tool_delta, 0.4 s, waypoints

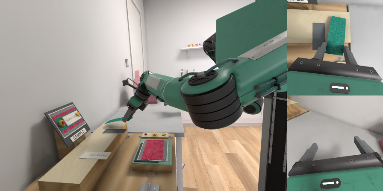R 124 248 1106, -96 28 -3, -14 -38 91, 110. L -92 235 712, -56 81 20, 34 0 94, 52. Base. Camera 354, -1 19 98, 100 7 0

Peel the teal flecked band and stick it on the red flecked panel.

R500500500500500500500 L475465476479500528497 B500500500
